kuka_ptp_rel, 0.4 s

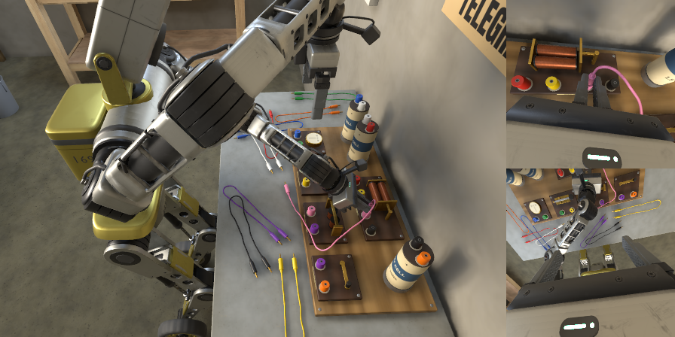R joints 139 12 -111 72 -42 98 -126, 425 -42 449, 0 0 -100, 0 -100 0, 110. L joints 51 -4 -62 62 5 -60 52, 622 -69 77, 75 -14 -65, -19 -98 0, 10. Torso joints 411. Base. Camera 291 -582 845, 1 66 -75, 100 -4 -2

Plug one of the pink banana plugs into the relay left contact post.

L: PTP_REL {A1 0.06, A2 -0.06, A3 0.01, A4 -0.10, A5 0.09, A6 -0.08, A7 -0.08}
L: GRIP(24.3)
